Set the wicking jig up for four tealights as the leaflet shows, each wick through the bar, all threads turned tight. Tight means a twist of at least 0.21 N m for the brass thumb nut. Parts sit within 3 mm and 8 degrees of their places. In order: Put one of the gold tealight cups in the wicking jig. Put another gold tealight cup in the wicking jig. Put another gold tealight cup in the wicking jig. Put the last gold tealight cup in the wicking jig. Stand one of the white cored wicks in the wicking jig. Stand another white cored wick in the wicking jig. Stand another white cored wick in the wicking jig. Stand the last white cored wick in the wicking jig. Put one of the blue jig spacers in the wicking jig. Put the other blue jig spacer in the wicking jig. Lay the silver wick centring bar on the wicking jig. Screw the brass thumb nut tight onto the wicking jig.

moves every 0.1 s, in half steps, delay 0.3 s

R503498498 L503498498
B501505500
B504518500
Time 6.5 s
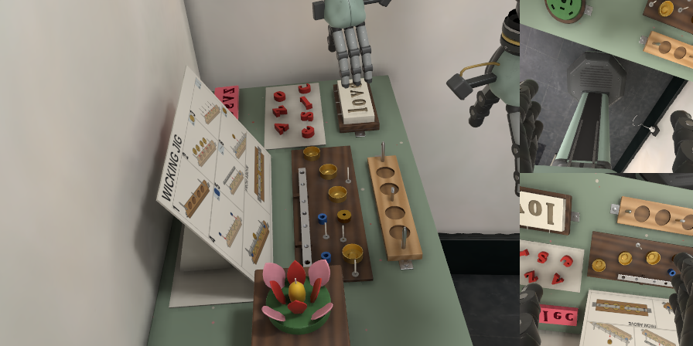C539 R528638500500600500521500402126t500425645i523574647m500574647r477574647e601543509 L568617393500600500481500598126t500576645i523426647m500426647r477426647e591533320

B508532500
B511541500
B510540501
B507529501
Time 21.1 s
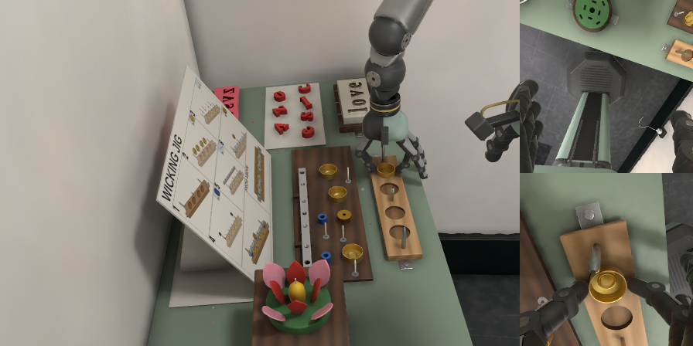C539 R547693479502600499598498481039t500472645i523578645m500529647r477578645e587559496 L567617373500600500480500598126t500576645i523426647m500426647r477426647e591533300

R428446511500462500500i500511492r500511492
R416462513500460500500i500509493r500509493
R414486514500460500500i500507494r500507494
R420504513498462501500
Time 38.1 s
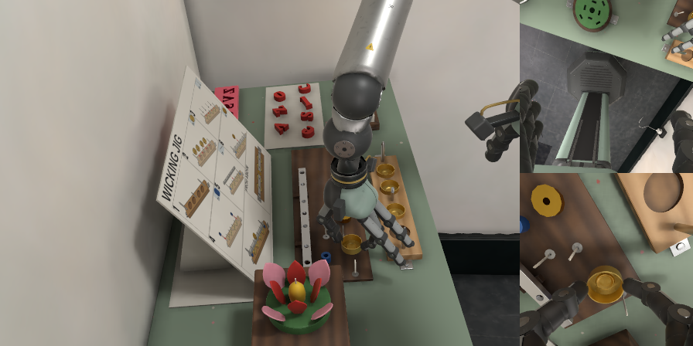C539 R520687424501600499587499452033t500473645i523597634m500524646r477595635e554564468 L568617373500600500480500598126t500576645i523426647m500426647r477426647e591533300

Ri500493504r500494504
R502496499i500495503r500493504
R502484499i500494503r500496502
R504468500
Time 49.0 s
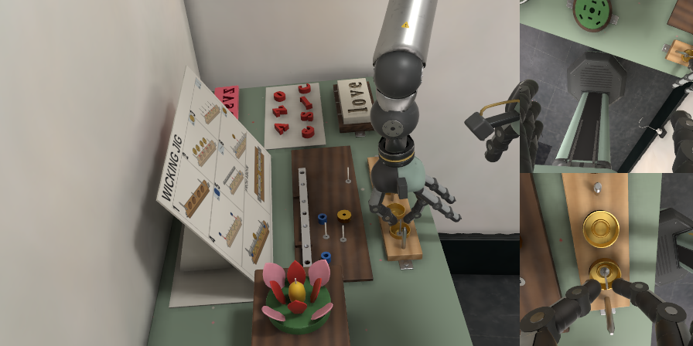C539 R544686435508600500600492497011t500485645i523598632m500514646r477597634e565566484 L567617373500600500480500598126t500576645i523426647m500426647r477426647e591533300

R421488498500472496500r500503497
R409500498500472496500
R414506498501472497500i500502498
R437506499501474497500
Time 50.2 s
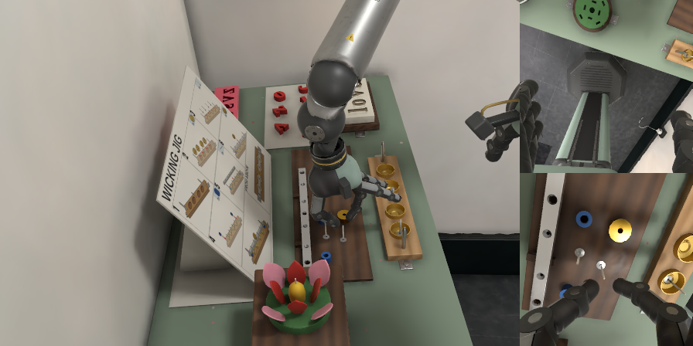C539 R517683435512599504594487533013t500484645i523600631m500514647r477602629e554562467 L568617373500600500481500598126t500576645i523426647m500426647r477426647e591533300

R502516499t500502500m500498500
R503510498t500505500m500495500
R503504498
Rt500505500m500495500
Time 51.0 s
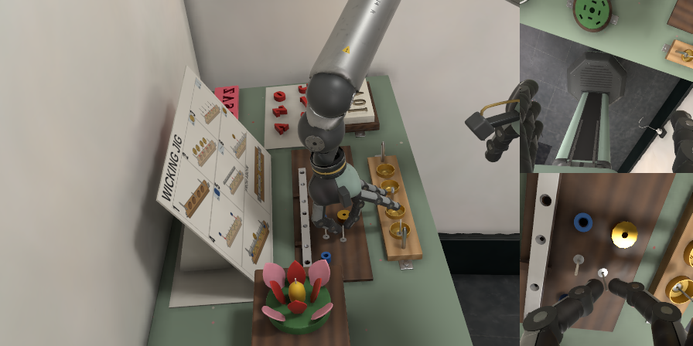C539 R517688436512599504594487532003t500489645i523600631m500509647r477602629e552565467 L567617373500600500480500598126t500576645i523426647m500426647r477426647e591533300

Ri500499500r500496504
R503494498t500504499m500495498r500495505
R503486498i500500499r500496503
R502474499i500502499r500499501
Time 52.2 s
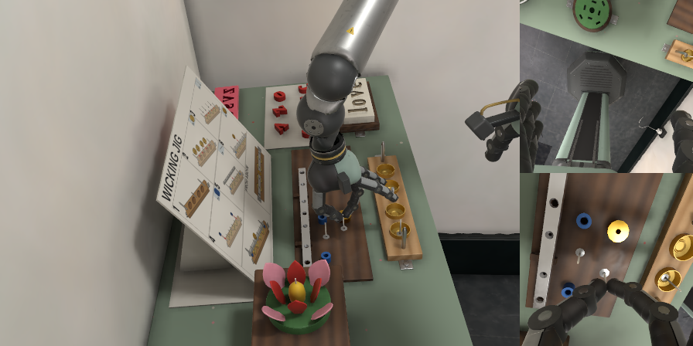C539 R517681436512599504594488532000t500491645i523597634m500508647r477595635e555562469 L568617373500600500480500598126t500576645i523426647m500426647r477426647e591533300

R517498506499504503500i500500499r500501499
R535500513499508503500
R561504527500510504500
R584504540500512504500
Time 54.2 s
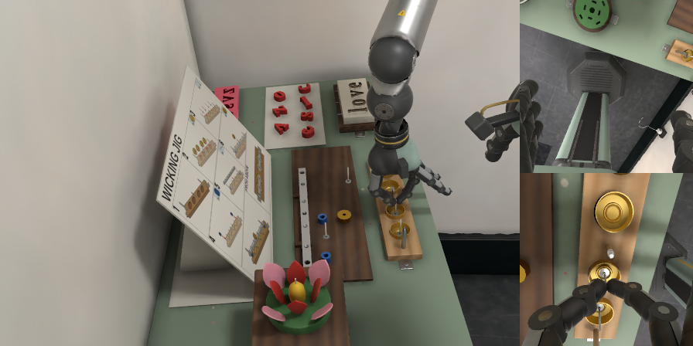C539 R545688448508600502598492517000t500491645i523593637m500508647r477594636e573568492 L567617373500600500481500598126t500576645i523426647m500426647r477426647e591533300

Rt500498500m500501500r500501499
hold
Rt500497500m500503500
R502496499t500493500i500503497m500506500r500502498
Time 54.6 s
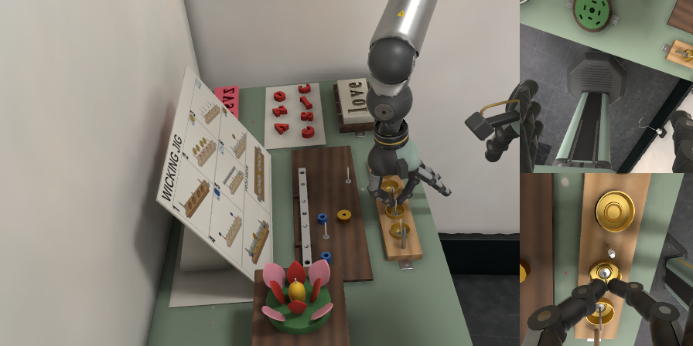C539 R545688448508600502598492517001t500490646i523593637m500509647r477594636e573568492 L567617373500600500480500598126t500576645i523426647m500426647r477426647e591533300

R502488499t500494500i500507495r500506496
R501482497i500508494m500503500r500507495
R490478494500504500500t500498499i500507494r500506495
R474476490502508499500i500504496
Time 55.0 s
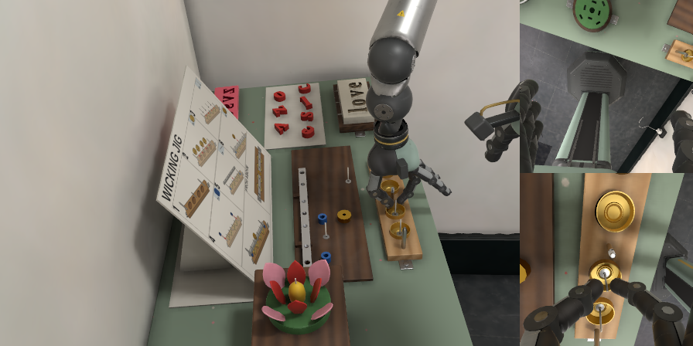C539 R545687448508600502598492517008t500486646i523593637m500512647r477595635e573568492 L567617373500600500480500598126t500576645i523426647m500426647r477426647e591533300

R447484484501510497500i500502498r500502498
R427494477499512498500i500503498r500504496
R414498473499512498500i500502498r500504496
R408498471499512498500i500504496
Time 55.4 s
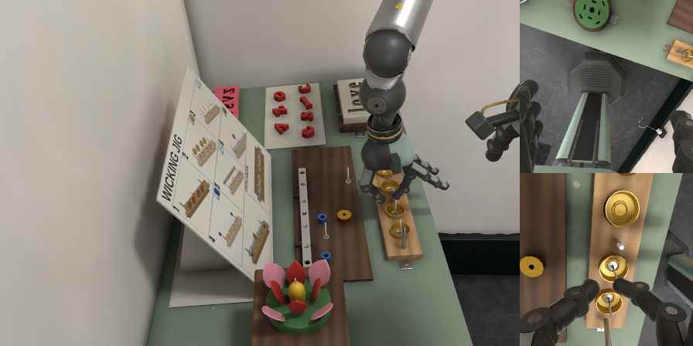C539 R541683447508600502599491514013t500484645i523598633m500514647r477599632e573565490 L568617373500600500480500598126t500576645i523426647m500426647r477426647e591533300

R411498472499512498500r500504496
R419498474499514498500i500502498r500504496
R441498480499512498500
R463498487499508498500
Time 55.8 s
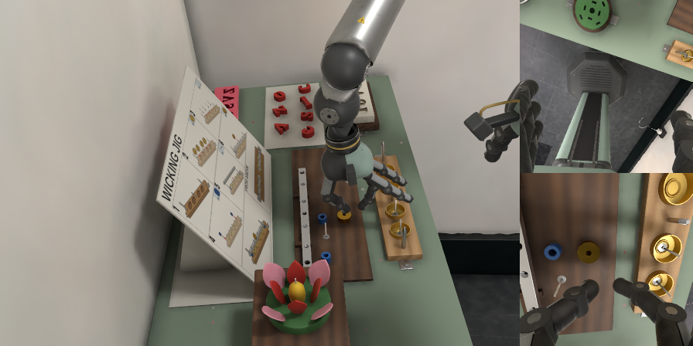C539 R521683442511599501599489505013t500484645i523601630m500514647r477599632e562564479 L567617373500600500480500598126t500576645i523426647m500426647r477426647e591533300

R484498495500504500500
hold
hold
R503498498
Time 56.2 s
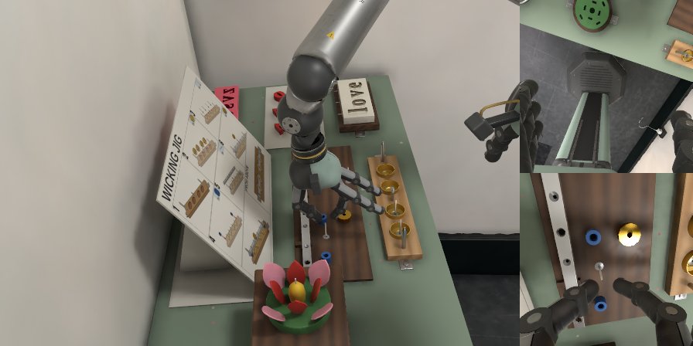C539 R509683439513599500599487497013t500483645i523602629m500514647r477599632e554565469 L567617373500600500480500598126t500576645i523426647m500426647r477426647e591533300

hold
R503510498
R503520498500502500500
R504522500e491522500
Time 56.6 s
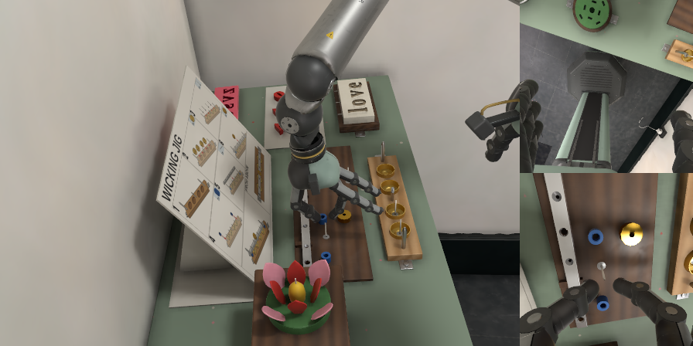C539 R509683439512599499599488497013t500483645i523602629m500514647r477599632e554565469 L568617373500600500481500598126t500576645i523426647m500426647r477426647e591533300

R502516499t500501500m500497499r500503497
R503510501t500504500m500494499
R503504498
Rt500504500m500495500
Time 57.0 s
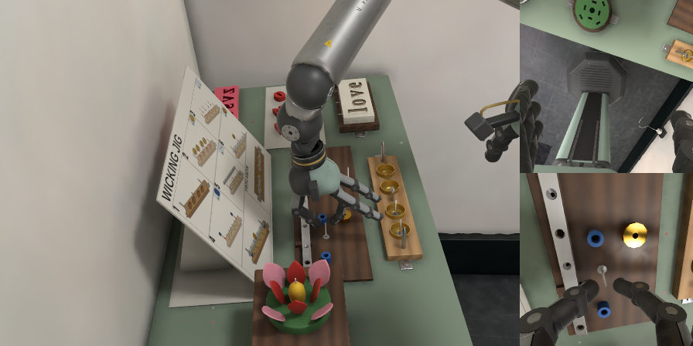C539 R509687439512599499599488496013t500483645i523602629m500514647r477599632e552568469 L567617373500600500480500598126t500576645i523426647m500426647r477426647e591533300

Rt500504500m500496500r500504496
Rt500504500m500496500
R502498499t500504500m500496500
Rt500501500m500499500
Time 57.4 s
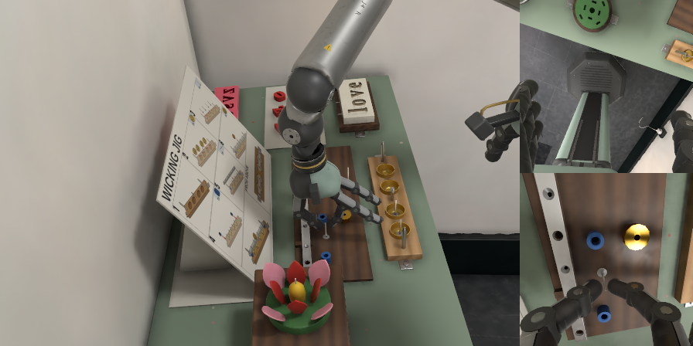C539 R510688439512599499599488496004t500487645i523602629m500508646r477598633e552569469 L567617373500600500480500598126t500576645i523426647m500426647r477426647e591533300

R502496499t500501499i500498502m500497498r500503497
R502492499i500497503r500502498
R502486499t500503499i500496504m500495498r500501499
R503474498i500495504m500496499
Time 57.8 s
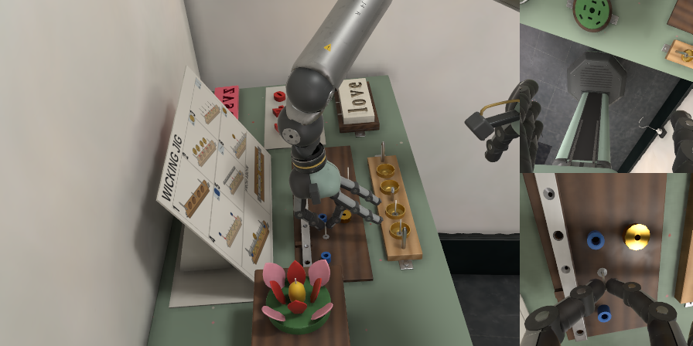C539 R509688439512599499599488496000t500489645i523602629m500507647r477598633e552569469 L567617373500600500480500598126t500576645i523426647m500426647r477426647e591533300

R503466498i500497502
R502468499i500499501
R502476499i500498501
hold
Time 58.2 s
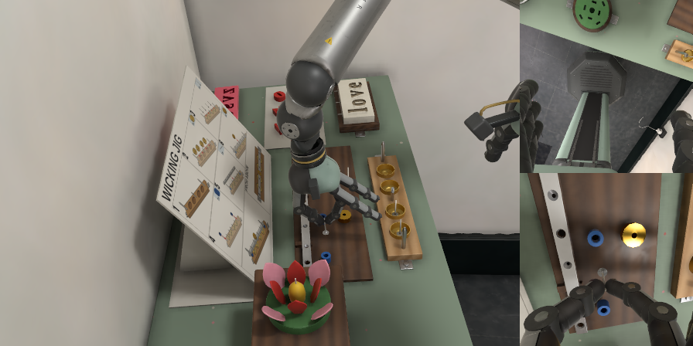C539 R509685439512599499599488496000t500490645i523598634m500506646r477596635e553567469 L567617373500600500480500598126t500576645i523426647m500426647r477426647e591533300

Ri500499501r500502498
R502498499i500499500
hold
R504496500
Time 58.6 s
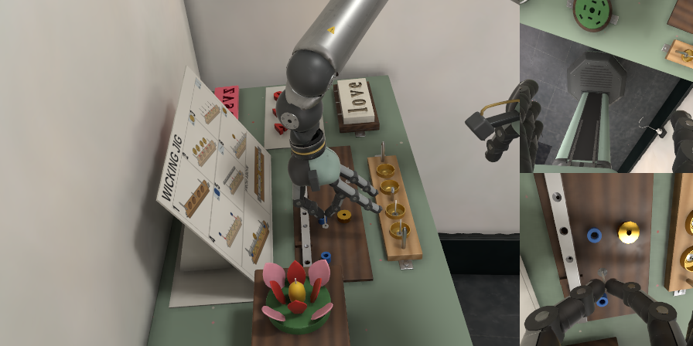C539 R509681439512599499599488496000t500490645i523595635m500506647r477596635e554565470 L567617373500600500480500598126t500576645i523426647m500426647r477426647e591533300

R513498507
R526500518
R546500534
R563500547498500501500
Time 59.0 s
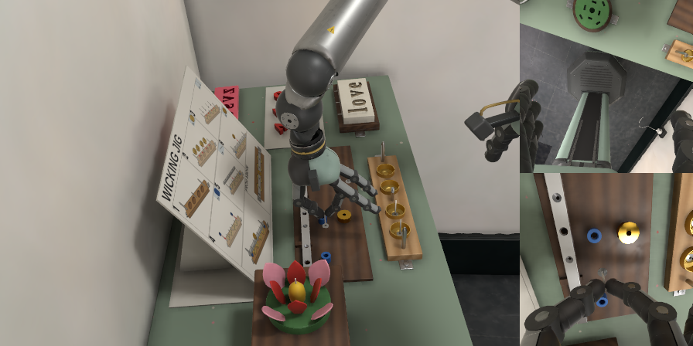C539 R510681439512599499599488496000t500490645i523594635m500506647r477593637e555565470 L567617373500600500480500598126t500576645i523426647m500426647r477426647e591533300

R573500553
R575502556
R578502557
R578502557500500500500e575526572
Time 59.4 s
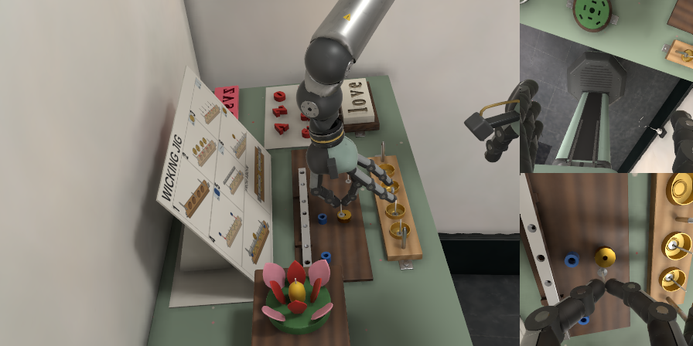C539 R520682447512599498599488496000t500490645i523594635m500506647r477593637e561564479 L567617373500600500481500598126t500576645i523426647m500426647r477426647e591533300

R575502556
R569502553500500500500
R554500539
R536502523
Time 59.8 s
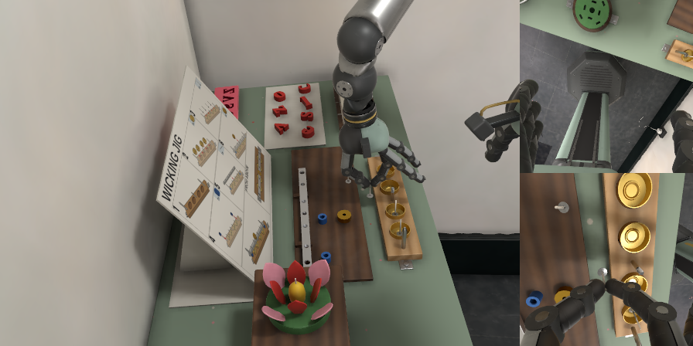C539 R537683459511599497599488496000t500490645i523594635m500506647r477593637e577568494 L567617373500600500480500598126t500576645i523426647m500426647r477426647e591533300

R518510511
R508518502
R502516499
R502510499
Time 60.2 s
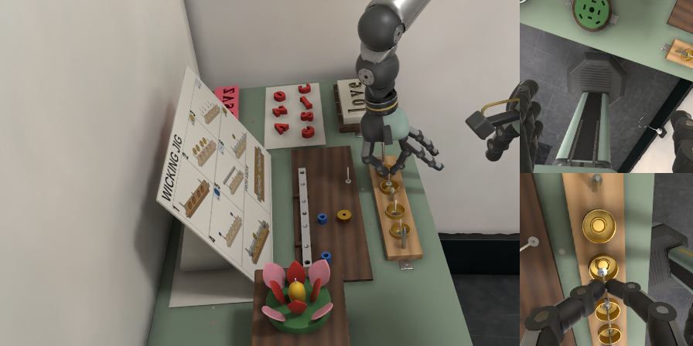C539 R546684466511599497599488497000t500490645i523594635m500506647r477593637e590575504 L568617373500600500480500598126t500576645i523426647m500426647r477426647e591533300

R503504501
hold
hold
hold
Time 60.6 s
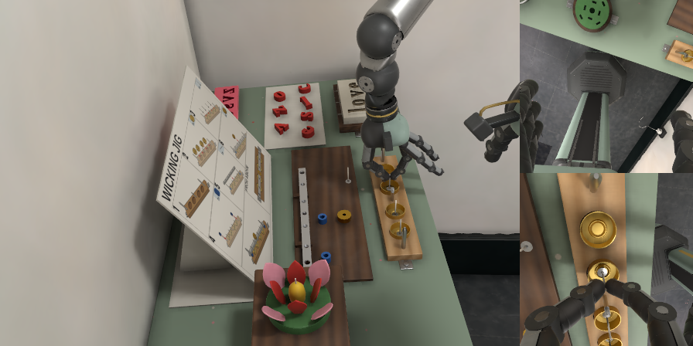C539 R547687466512599497599488497000t500490645i523594635m500506647r477593637e589576504 L567617373500600500480500598126t500576645i523426647m500426647r477426647e591533300

R503500496t500502500m500497499r500504497
R503504494t500501500m500499500r500501499
Rt500499500m500501500r500500501
hold
Rt500499500m500501500
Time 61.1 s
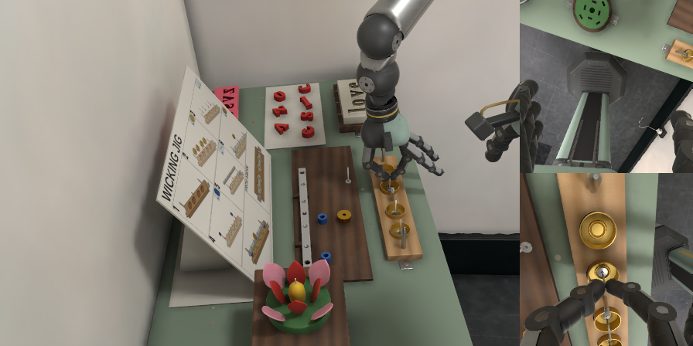C539 R547688466512599497599488497000t500490645i523594635m500506647r477594637e589577504 L567617373500600500481500598126t500576645i523426647m500426647r477426647e591533300

Rt500498500m500501500
Rt500496500m500503500r500498501
R502494499t500494500i500503498m500507500r500503498
R502488499t500496500i500505497r500507495
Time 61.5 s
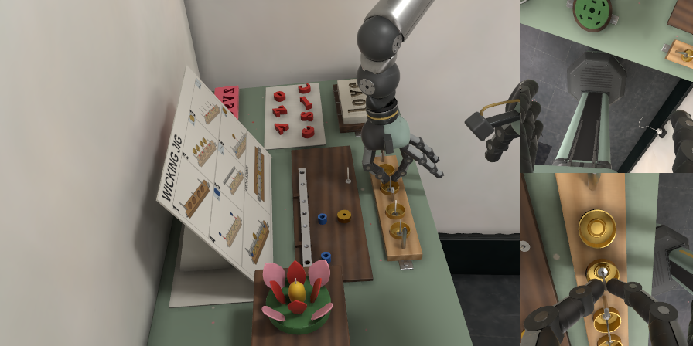C539 R547688465512599497599488497001t500489645i523594635m500508647r477592637e588577504 L567617373500600500480500598126t500576645i523426647m500426647r477426647e591533300

R502482499i500506496m500504500r500509493
R494476506i500505496
R480474514i500503497r500504496
R459482525
